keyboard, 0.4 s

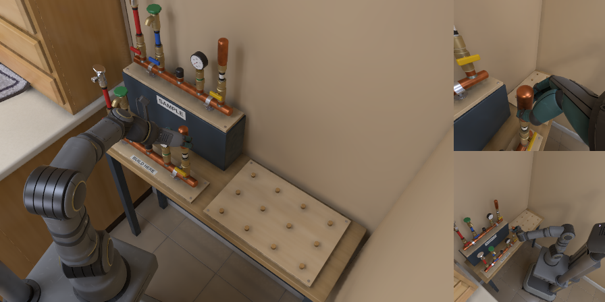R -94 864 727, 28 75 60, 89 3 -46, 21, tips 13 22 104, 18 55 105, 3 56 104. Base. Camera 1105, 3 78 62, 100 -4 0

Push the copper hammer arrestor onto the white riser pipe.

> f6 x15 thumb 2 1 -1 index -1 0 1 middle 1 0 -1
